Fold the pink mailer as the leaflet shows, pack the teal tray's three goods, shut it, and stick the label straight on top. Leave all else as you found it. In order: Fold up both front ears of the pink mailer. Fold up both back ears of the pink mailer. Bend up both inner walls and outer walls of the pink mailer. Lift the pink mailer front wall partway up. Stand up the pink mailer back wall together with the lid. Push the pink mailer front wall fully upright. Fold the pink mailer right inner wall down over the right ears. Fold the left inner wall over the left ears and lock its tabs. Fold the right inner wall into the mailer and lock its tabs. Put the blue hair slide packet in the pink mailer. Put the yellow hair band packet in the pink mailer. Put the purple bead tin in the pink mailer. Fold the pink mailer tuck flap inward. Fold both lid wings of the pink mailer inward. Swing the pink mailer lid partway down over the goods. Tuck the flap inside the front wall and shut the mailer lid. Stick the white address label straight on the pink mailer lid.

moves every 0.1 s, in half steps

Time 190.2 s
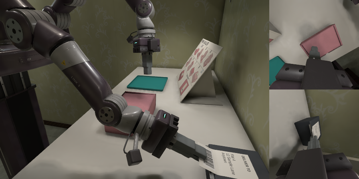C522 R538570322589538474536407489000e437503357 L511547404502598478416490447000e463446442

R502478500
R504462500
R506442498502500506500
R506428498503500514500
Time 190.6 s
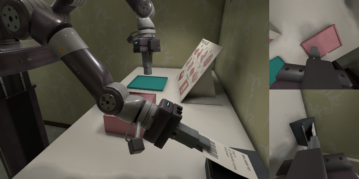C522 R539561322588541475539409489000e437496357 L511547404502598478416490447000e463446442

R502414500505500518500
R496416504505500518500
R496444502
R498476502
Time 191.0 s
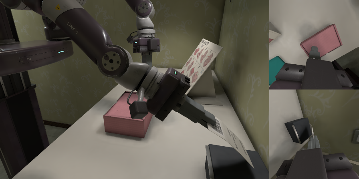C522 R539548322583550476548413486000e437480357 L511547404502598478416490447000e463446442

hold
hold
R475496537
R451494572
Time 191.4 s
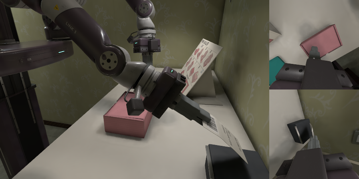C522 R536548327583550476548413486000e435479359 L511547404502598478416490447000e463446442

R440494588 L496498504
R440496588
R440500588
R442502588e476460543 Le502504498
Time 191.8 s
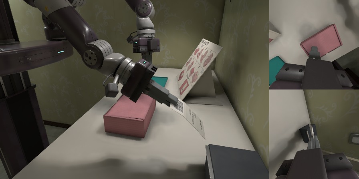C522 R524547345583549475547413486000e426473369 L511547404502598478416490447000e463446442

R443502586e486456541 Le502502502
R443502586e488460542 Le502502500
R442504588e490468544 Le502502500
R440506588e490472546 Le502502502
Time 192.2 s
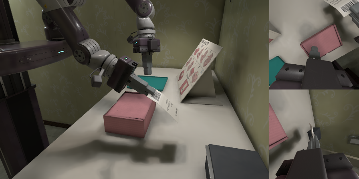C522 R514548361583550476547413486000e423464378 L511547404502598478416490447000e463446442

R443506586
R443508586
R443512586e494488552 Le502502500
R443512586
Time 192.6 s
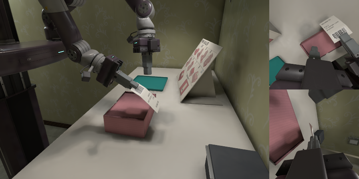C522 R500551381583550476547413486000e420461388 L511547404502598478416490447000e463446442

R443512586
R447514578
R464514549498500500500
R485514519
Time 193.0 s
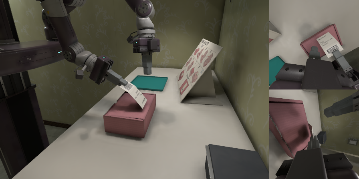C522 R491554394583549475547413486000e418461398 L511547404502597478416490447000e463446442

hold
hold
hold
hold
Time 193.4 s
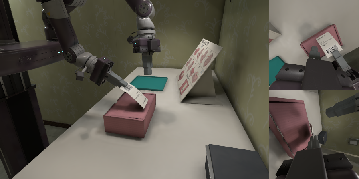C522 R492554394583550475548413486000e418462399 L511547404502598478416490447000e463446442

hold
hold
R494508504500502500500
R488518506
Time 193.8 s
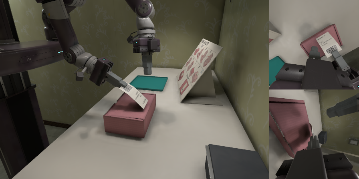C522 R491556395583550475548413486000e419463399 L511547404502598478416490447000e463446442

R480528507
R476534507 L496502496
R476536507e513526517 L485528475
R480534505 L472556451
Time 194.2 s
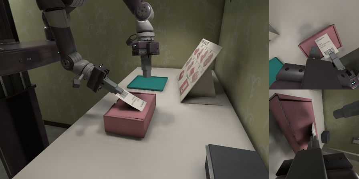C522 R486563396583550474547413486000e420468402 L509552401502598478416490447000e463448440

R486532503 L466572439
R488530502 L466576439
R490526502 L468578445
R492520502 L472578455498500500500
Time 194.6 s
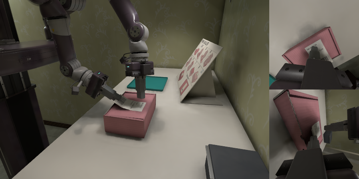C522 R485570397583550474547413486000e422473404 L503568389502598478416490447000e464459430

R496510502 L481560475
L492536492
L496514500
hold
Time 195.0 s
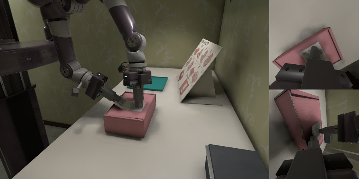C522 R484570397583549474547413486000e422475404 L502574387502597478416490447000e465465427

L498510500
hold
R498498500500500502512
R498494500
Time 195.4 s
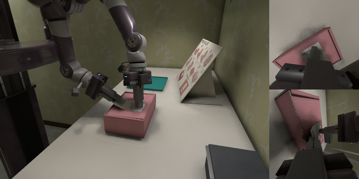C522 R484570397583550474548413485012e422475404 L502574387502597478416490447000e465465427

R496492502
R488494504
R480496505
R474498507
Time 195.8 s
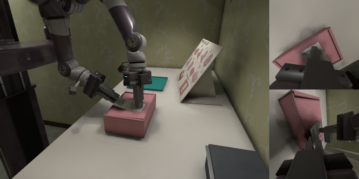C522 R481569398583550474548413486012e421473405 L502574387502597478416490447000e465465427

R472494501e494492512 L498508500e502508498
R473474477e498472494 L498492500e502504500
R474454449 L492478502e494480504
R477450427 L466476509
